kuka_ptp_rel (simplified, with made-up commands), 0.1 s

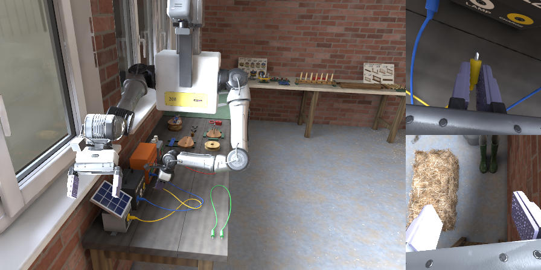R joints 72 -2 -18 44 13 -69 5, 825 -115 491, 70 12 -71, 18 -98 1, 94. L joints 33 10 -101 103 22 -66 23, 210 -118 82, 7 -38 -92, -98 -18 0, 13. Torso joints 521. Base. Camera 1369 198 919, -91 -8 -42, -10 99 3

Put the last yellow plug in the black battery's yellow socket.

L: PTP_REL {A1 -0.06, A2 -0.48, A3 -0.37, A4 -0.61, A5 0.43, A6 0.70, A7 -0.78}
L: GRIP(0.5)
